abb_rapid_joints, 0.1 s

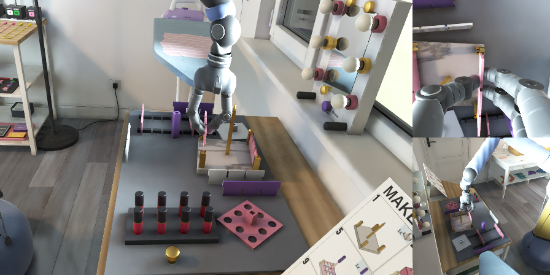R joints -5 118 -28 96 -59 26 -31, 466 -864 894, -7 3 -100, -60 80 7, 0, tips 0 -11 176, 15 9 178, -15 10 178. Torso joints 608. Base. Camera -219 -1343 1337, 71 49 -50, 61 -78 11
MoveAbsJ [-4.8,118.0,-27.8,95.9,-58.6,26.5,-30.9], vmax, fine, tool0;
g_MoveTo 0.0;
Set_thumb [0.0,-11.3,176.1];
Set_index [15.2,9.1,177.9];
Set_middle [-15.2,9.8,177.7];
Set_torso [608.5];
Set_base [0.0,0.0,0.0];

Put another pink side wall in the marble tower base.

MoveAbsJ [-4.9,117.7,-27.8,95.7,-58.5,26.5,-31.0], vmax, fine, tool0;
Set_thumb [0.0,5.2,168.3];
Set_index [15.2,-4.0,171.8];
Set_middle [-15.2,-2.3,172.3];
